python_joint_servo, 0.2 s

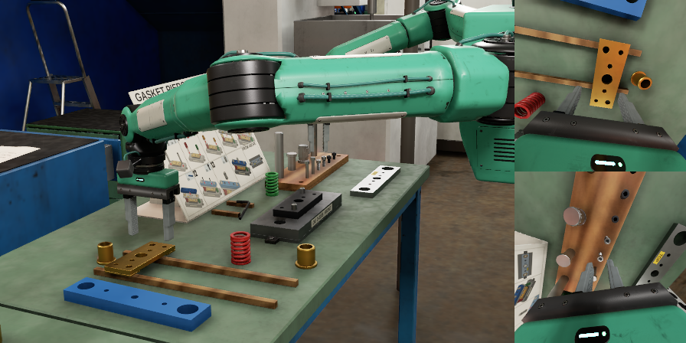R joints 104 54 -120 98 -84 71 -79, 597 -347 85, 0 1 -100, -87 -50 -1, 26. L joints 93 44 -108 80 -86 76 -55, 682 331 66, 0 3 -100, 100 -1 0, 71. Torso joints 651. Base. Camera -46 1349 513, 42 -87 -26, -90 -43 -3
right.servo_j([1.821, 0.944, -2.087, 1.715, -1.466, 1.234, -1.378])
right.gripper.move(0.026)
left.servo_j([1.622, 0.763, -1.879, 1.389, -1.509, 1.324, -0.961])
left.gripper.move(0.071)
torso.move(0.651)
base.move(0.000, 0.000, 0.000)

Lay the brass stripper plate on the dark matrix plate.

left.servo_j([1.609, 0.766, -1.876, 1.339, -1.509, 1.318, -1.011])
